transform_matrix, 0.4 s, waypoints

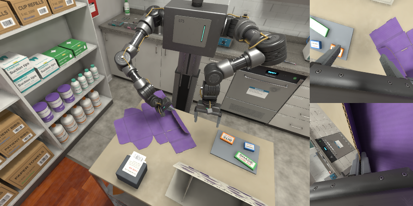R 401 -3 35, -47 54 -70, 46 -53 -71, 3. L 554 223 182, 19 15 -97, -10 -98 -17, 105. Base. Camera 1163 140 895, -65 -23 -72, -34 94 1
right matrix: 0.756 0.459 -0.467 0.401 0.655 -0.533 0.536 -0.003 -0.003 -0.711 -0.703 0.035; gripper: 0.003
left matrix: 0.978 -0.098 0.186 0.554 -0.127 -0.980 0.154 0.223 0.167 -0.175 -0.970 0.182; gripper: 0.105
base: 0.000 0.000 0.000

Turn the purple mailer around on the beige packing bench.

right matrix: 0.961 0.177 -0.215 0.418 0.278 -0.616 0.737 0.005 -0.002 -0.768 -0.640 0.031; gripper: 0.000
left matrix: 0.978 -0.098 0.186 0.554 -0.127 -0.980 0.155 0.223 0.167 -0.175 -0.970 0.181
